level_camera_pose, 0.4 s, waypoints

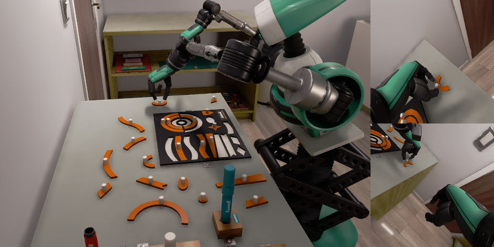R 21 435 1393, 0 100 0, -92 0 -39, 15, tips 15 25 124, 15 68 125, 6 44 74, -9 40 65, -21 39 59. L -96 512 1139, 1 100 0, 100 -1 -4, 11, tips 15 -28 125, 15 -65 126, 6 -43 74, -10 -40 66, -21 -39 59. Base. Camera 550, 0 48 88, 100 0 0
R505609598500600500408500461015t500500500i500500500m500500500r500500500l500500500 L476628535501600500600499496011t500500500i500500500m500500500r500500500l500500500 B500500500

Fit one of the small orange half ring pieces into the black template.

R505609598500600500408500461016r500499500 L476632535501600500600499496000t500491500i501509500m500501500
